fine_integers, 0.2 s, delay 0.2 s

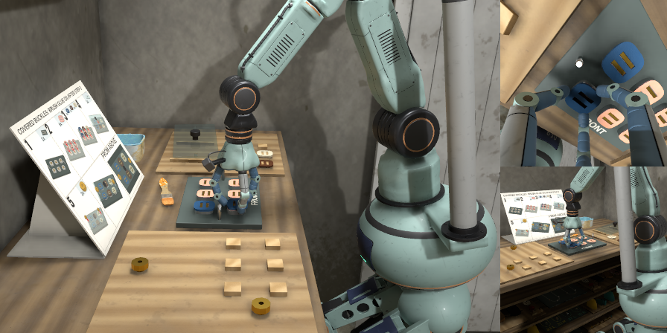R 357 90 39, 0 -1 -100, 25 -97 1, 47, tips 0 -32 146, 27 14 146, -27 16 146. Base. Camera 361 1170 539, -3 -93 -36, -100 2 3
35702,8980,3883,31071,4020,-75,4662,0,-3213,14608,2705,1446,14580,-2681,1580,14575,0,0,0

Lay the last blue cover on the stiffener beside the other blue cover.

35820,8895,3420,31217,3762,13,3206,0,-2294,14335,1605,945,14280,-1681,881,14275,1,0,0
